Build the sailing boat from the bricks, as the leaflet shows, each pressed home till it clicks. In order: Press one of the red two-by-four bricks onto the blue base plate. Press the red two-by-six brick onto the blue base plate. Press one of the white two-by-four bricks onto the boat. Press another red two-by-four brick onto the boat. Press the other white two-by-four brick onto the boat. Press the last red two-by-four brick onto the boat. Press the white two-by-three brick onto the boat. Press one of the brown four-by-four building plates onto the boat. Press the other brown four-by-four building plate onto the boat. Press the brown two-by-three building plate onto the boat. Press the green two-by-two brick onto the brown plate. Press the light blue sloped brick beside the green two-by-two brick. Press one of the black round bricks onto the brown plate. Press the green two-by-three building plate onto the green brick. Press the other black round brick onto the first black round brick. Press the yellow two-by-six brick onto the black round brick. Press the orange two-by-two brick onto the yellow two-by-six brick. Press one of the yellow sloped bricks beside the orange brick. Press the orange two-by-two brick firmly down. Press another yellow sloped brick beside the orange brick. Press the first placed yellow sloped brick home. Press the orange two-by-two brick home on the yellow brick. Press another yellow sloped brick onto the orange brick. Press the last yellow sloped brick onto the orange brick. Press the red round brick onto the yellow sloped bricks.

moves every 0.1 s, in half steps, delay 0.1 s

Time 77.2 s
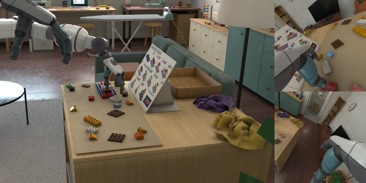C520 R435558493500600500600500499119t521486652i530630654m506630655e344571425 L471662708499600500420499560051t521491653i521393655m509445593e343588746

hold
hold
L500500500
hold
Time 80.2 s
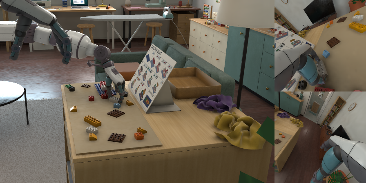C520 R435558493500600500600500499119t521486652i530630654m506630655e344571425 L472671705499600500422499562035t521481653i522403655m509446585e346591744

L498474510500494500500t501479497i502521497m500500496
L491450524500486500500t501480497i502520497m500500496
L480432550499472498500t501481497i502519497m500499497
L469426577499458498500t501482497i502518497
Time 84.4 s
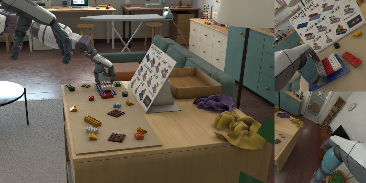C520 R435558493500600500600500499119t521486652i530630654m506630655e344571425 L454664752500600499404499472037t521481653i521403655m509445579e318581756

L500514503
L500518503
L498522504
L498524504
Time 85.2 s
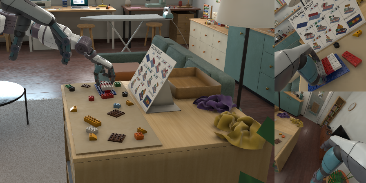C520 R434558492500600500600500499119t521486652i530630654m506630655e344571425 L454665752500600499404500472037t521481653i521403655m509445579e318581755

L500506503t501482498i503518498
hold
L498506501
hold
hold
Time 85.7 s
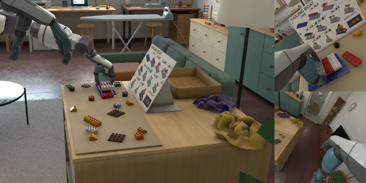C520 R435558492500600500600500499119t521486652i530630654m506630655e344571425 L454665752500600499404500472037t521481653i522403655m509445579e318581755

L500504500t500491499i501509499
Lt500500499i500501500
L500502500t500501500i500499500
L500500500
L500494500t500501500i500499500
L500486500t500501500
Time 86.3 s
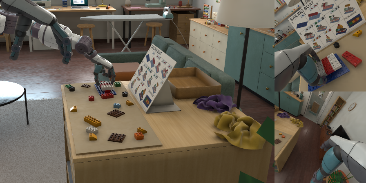C520 R435558493500600500600500499119t521486652i530630654m506630655e344571425 L454665752500600499404499472040t521483653i522401655m509445579e318581755

L500468500t500505500i500496500m500500501
L500454494t500508500i500492500m500501507
L503450479500496500500i500493500m500500507
L507460459500494500500t500504500i500497500m500500507
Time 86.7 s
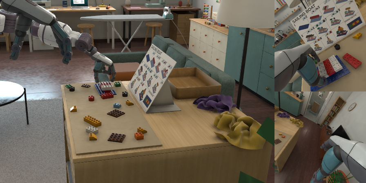C520 R435558493500600500600500499119t521486652i530630654m506630655e344571425 L454659751500600499404499472048t521489653i521395655m509445583e316580756

L510476433500490500500t500501500m500500507
L513492414501486502500m500501506e524498495
L514504400503484500500m500500504
L515506399503484500500m500500502
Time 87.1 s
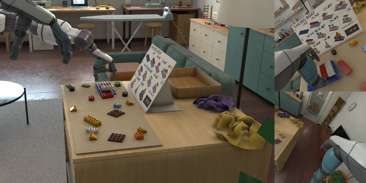C520 R435558493500600500600500499119t521486652i530630654m506630655e344571425 L456654737500600499407500464051t521491653i521393655m509446591e321580755

L512520410501486502500
L509528431500488500500m500500501
L506536458
L501536477500496500500
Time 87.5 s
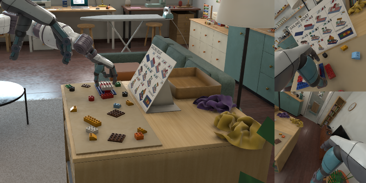C520 R435558492500600500600500499119t521486652i530630654m506630655e344571425 L458658721500600500411500455051t521491653i521393655m509446593e328583753

L501526492
L500514497
L500506500
hold
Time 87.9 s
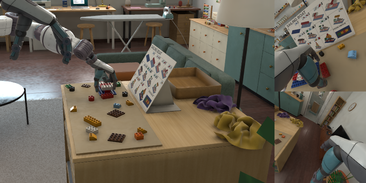C520 R435558493500600500600500499119t521486652i530630654m506630655e344571425 L458663719500600500411500454051t521491653i521393655m509446593e329584752

hold
hold
L503504500
L503508500
L507520502
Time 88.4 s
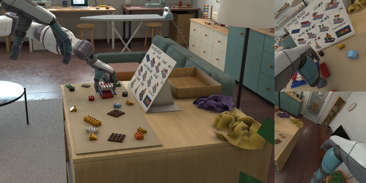C520 R435558493500600500600500499119t521486652i530630654m506630655e344571425 L459664719500600500411500455051t521491653i521393655m509446593e330584752

L510528502e514502495
L508536501
L504532502
L498526501
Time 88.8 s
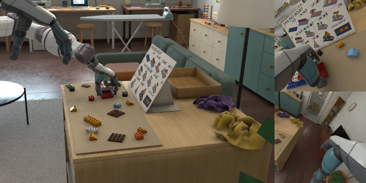C520 R435558493500600500600500499119t521486652i530630654m506630655e344571425 L460670719500600500411500455051t521491653i521393655m509446593e332586751

L498514501
hold
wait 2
Lt500498500i500501500
Lt500494500i500505500
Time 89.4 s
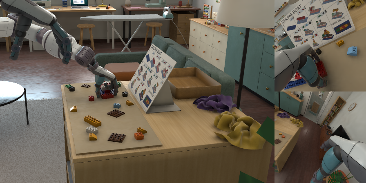C520 R435558493500600500600500499119t521486652i530630654m506630655e344571425 L460672719500600500411500454051t521491653i521393655m509446593e332586751

Lt500491500i500508500
Lt500489500i500510500
Lt500497500i500503500
Lt501489499i501511499m500500497
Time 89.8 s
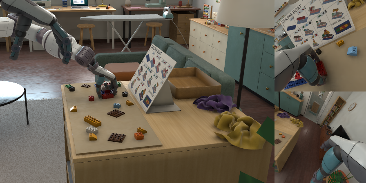C520 R435558493500600500600500499119t521486652i530630654m506630655e344571425 L460672720500600500411500454039t521483653i521401655m509446593e332586751

Lt502478497i503521497m500501496
Lt502472495i504527495
Lm500500496
L500502500t502473495i503527495m500500496
L500500500t501475495i502526495m500500496
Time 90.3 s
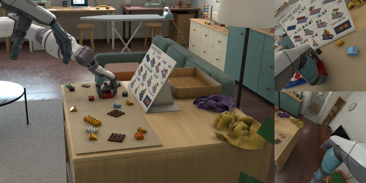C520 R435558493500600500600500499119t521486652i530630654m506630655e344571425 L460672720500600500411500454035t521480653i522403655m509446587e332586751

L500494500t501476496i502524496m500500496
L500486500t502477496i503523496m500500496
L500462503t502479497i503522497m500500496
L498440507500502500500t502480497i503520497m500500497
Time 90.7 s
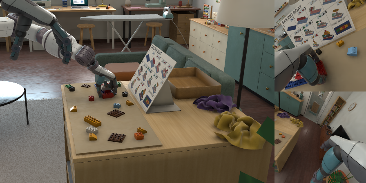C520 R435558493500600500600500499119t521486652i530630654m506630655e344571425 L460670720500600500411500455035t521480653i521403654m509446582e332585751

L494422527500504500500t501481497m500499498
L490422549500506500500i502519497m500499498
L483440584500510500500m500498498
L477466610500514500500
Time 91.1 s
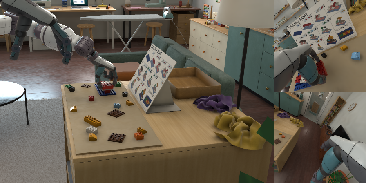C520 R435558492500600500600500499119t521486652i530630654m506630655e344571425 L459655726501600500410501457036t521480653i521403654m509445579e324581754

L473492627499516498500t501482498
L473510627499516498500i503518498
L476520612499514498500
L481518588499512498500
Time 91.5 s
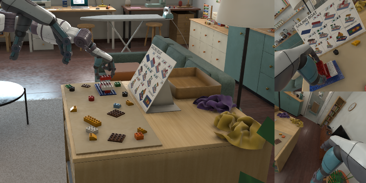C520 R435558493500600500600500499119t521486652i530630654m506630655e344571425 L454654750501600500405501468037t521481653i522403655m509444578e314579756

L488514556
L494508529
hold
hold
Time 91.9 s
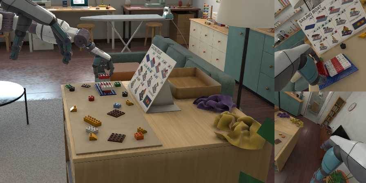C520 R435558493500600500600500499119t521486652i530630654m506630655e344571425 L452656760501600499404501471037t521481653i522402655m509444578e313579757

hold
hold
L501508502
L501516502
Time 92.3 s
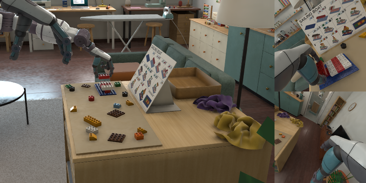C520 R435558493500600500600500499119t521486652i530630654m506630655e344571425 L452657761502600499404501471037t521481653i522402655m509444578e313579757

L501526502500500503500
L502530499
L500530497e514500498
L500526497
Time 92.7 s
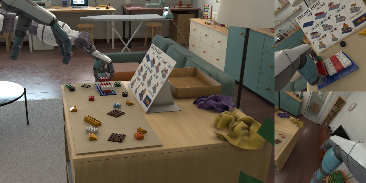C520 R435558493500600500600500499119t521486652i530630654m506630655e344571425 L452663760500600499404500471037t521481653i522402655m509444578e315580756

L502514499
L500512497
hold
hold
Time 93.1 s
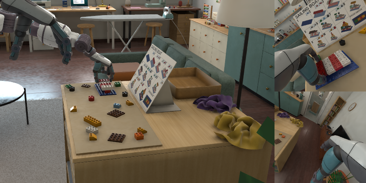C520 R434558492500600500600500499119t521486652i530630654m506630655e344571425 L452664760500600499404500471037t521481653i522402655m509444578e315580756

hold
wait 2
L502504496500498500500
L502502493
L503502495
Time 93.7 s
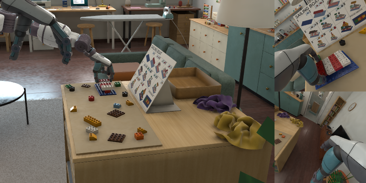C520 R435558493500600500600500499119t521486652i530630654m506630655e344571425 L452664760500600499404500470037t521480653i522402655m509444578e316580756

L503502497
L500502497
L497502497
L496504498t503482497
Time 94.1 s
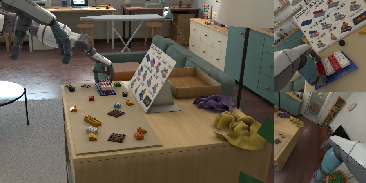C520 R435558493500600500600500499119t521486652i530630654m506630655e344571425 L452664759500600499405500470037t521481653i522402655m509444578e315580756

L496502498
L497504500
L501508502
L500514503
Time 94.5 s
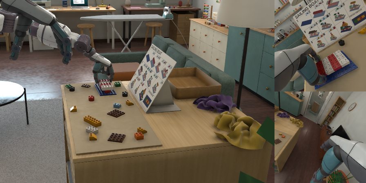C520 R435558492500600500600500499119t521486652i530630654m506630655e344571425 L452665759501600499404500470037t522480653i522402655m509444578e315580756

L500518503t502481497i501519497
L498522504
L498522504t502480497i502520497
L497520505
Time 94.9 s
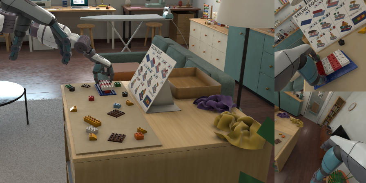C520 R434558492500600500600500499119t521486652i530630654m506630655e344571425 L452666759501600499404501471037t522481653i521403654m509444578e316580756

hold
L500512503
L500506503i502521497
L500504503
Lt502479497
